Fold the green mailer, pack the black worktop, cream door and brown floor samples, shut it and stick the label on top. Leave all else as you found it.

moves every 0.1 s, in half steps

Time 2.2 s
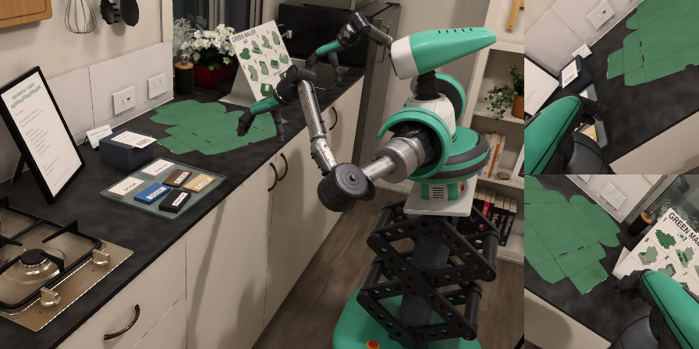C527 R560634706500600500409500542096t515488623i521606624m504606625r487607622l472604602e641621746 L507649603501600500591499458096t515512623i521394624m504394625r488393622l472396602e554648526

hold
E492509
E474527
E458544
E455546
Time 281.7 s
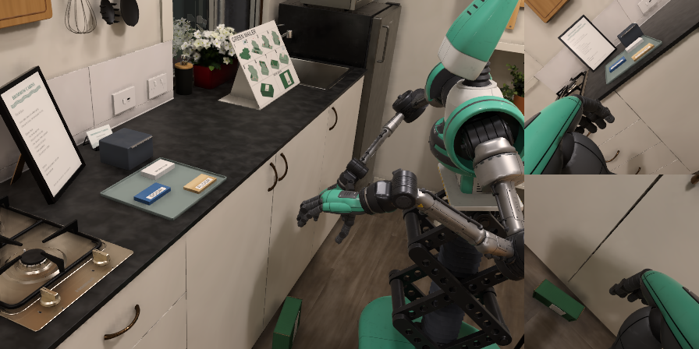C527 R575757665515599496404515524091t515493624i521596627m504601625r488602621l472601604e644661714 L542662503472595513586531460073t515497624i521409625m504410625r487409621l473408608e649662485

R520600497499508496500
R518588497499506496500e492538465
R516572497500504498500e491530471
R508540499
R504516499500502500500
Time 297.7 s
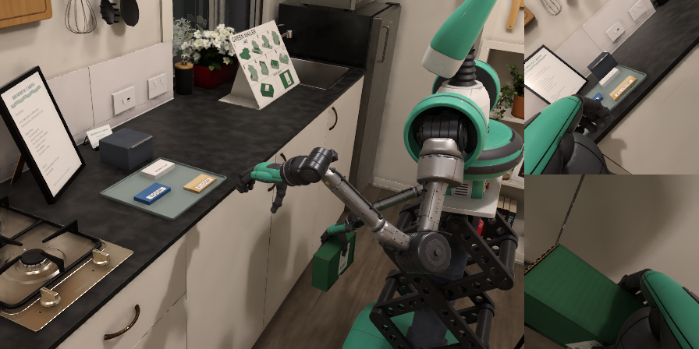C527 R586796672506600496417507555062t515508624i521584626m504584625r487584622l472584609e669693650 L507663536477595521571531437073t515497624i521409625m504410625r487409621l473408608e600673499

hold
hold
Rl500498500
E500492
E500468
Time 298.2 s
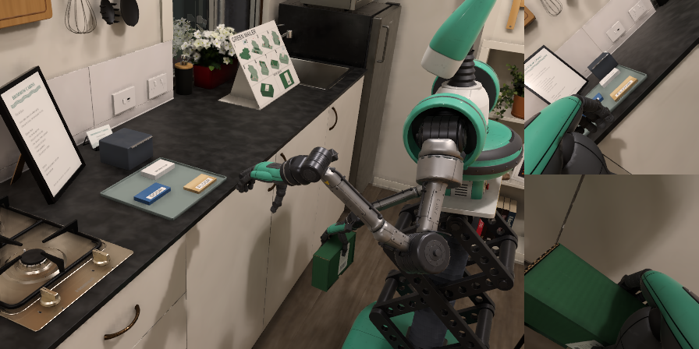C527 R586796672506600496417507555062t515508624i521584626m504584625r487584622l472583609e669694650 L507663536477595521571531437073t515497624i521409625m504410625r487409621l473408608e600674499

E500435
L500498500 E500404
E500388
E500391
E500415
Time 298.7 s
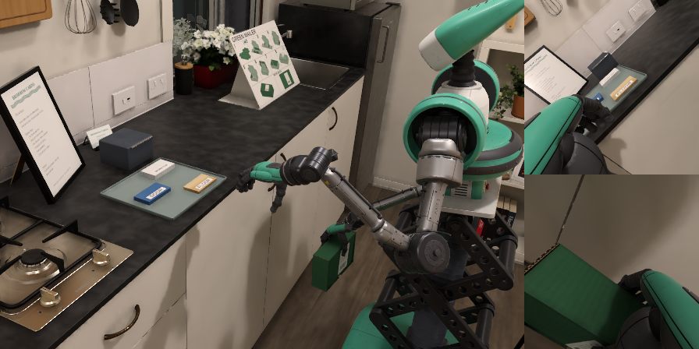C527 R586795672506600496417507555062t515508624i521584626m504584625r487584622l472583609e669694650 L507663536477595521571531437073t515497624i521409625m504410625r487409621l473408608e600674499

hold
hold
hold
hold
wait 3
Lt502499500i500498500
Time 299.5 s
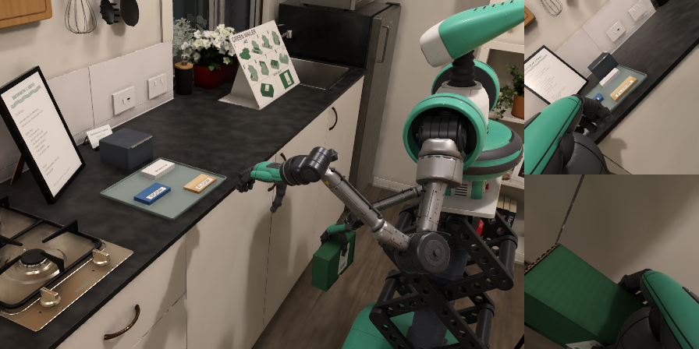C527 R586795672506600496417507555062t515508624i521584626m504584625r487584622l472583609e669694650 L507663536477595521571531437073t515497624i521409625m504410625r487409621l473408608e599674499

Lt523488501i501486497m500492501r500498500
Lt549461491i503471490m500480500r499485499l498495498
Lt554436473i504461482m500455490r497465491l494486493
Lt530422456i504463477m501451481r496457483l490476484
Lt494432457i503477482m501461478r497468483l490477482
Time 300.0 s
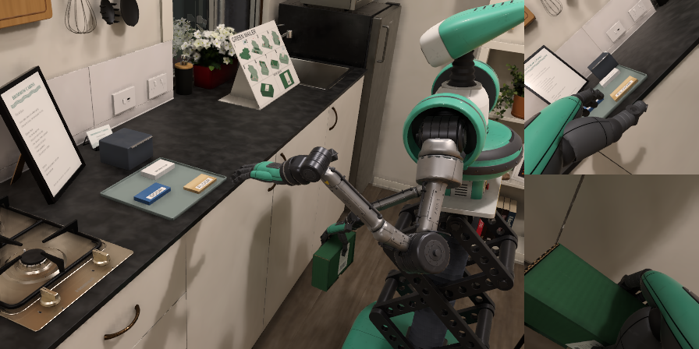C527 R586795672506600496417507555062t515508624i521584626m504584625r487584622l472583609e669694650 L507663536477595521571531437048t577425593i525364605m504360614r484369610l465389597e599674499

Li502489490r498485489
Lt486483490i501495494m500492492r499491491
Ri501486498l500497501 Lt492495499r499493493l498496496
R498486505500498500500 Li500499498
R494458519500496500500e522494540 Lt497498499
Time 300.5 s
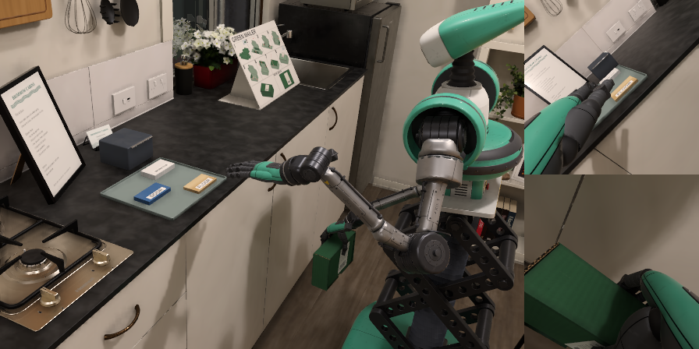C527 R586794673506600497416507554062t515508624i522584625m504584625r487584622l472583609e670694650 L507663536477595521571531437030t557397575i527357597m504347602r483355598l460377585e599674499

R488430530498494501500e532490560
R484410539498492501500l500498500e534486563 Lt501500499
R482400540497492499500e530484561
R480396541497492499500 Lt501500500
R480394541498490501500 L500498504504498498500t499500500
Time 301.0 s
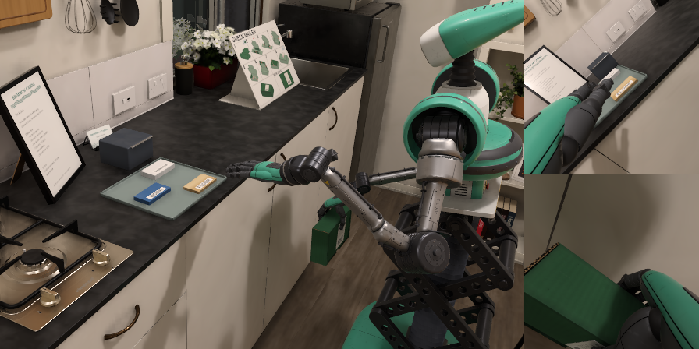C527 R581769683506600496413507549062t515507624i522584625m504584625r488584622l473583609e678690665 L507663537477595521571531437030t557396574i527357597m504347602r483355597l460377585e600674499

R480392541500492500500 L504494518512496492500
R482390536500494500500 L507490532520496486500
R483390529500494500500 L509488540527496482500t500500501
R485388523500494500500 L509486545530494480500t499500500
R487388518497496499500 L510486547532492479500t499500500
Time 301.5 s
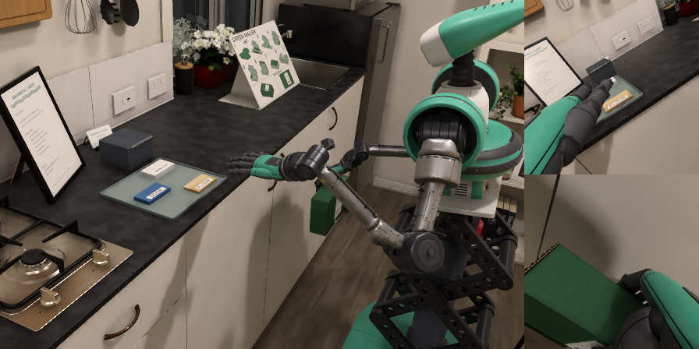C527 R577741691506600497410507543062t515507624i522584625m504584625r488584622l473583609e680685677 L509660547489591539579532447029t556396574i527357597m504347602r483355597l460377585e597675501

R487386513497496499500 L512486546532494479500
R487386511 L512488546532494479500
R488384508500498500500 L510488547532494479500
R488384508500498500500e471484537 L510488547532494479500
R487384509500498500500 L512488546532494479500
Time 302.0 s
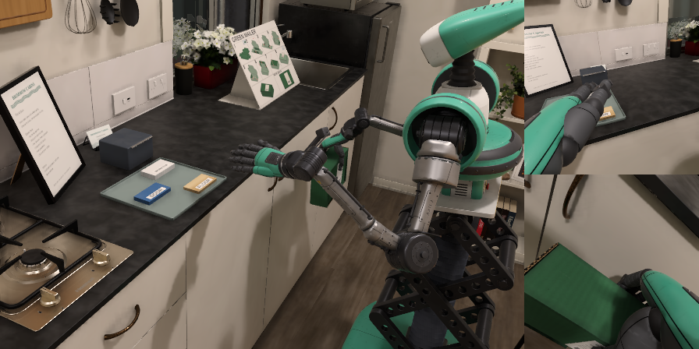C527 R573711693506600497409507541062t515508624i522584625m504584625r488584622l473583609e676681685 L513656560503577564587530461029t555396574i527357597m504347602r483355597l460377585e596679507

R488386508500498500500 L512488546532492479500
R487384506500498500500 L513490547532492479500
R485384501 L513490547532494479500
R481386494 L511490548532494479500
R478388482 L510490547531494478500
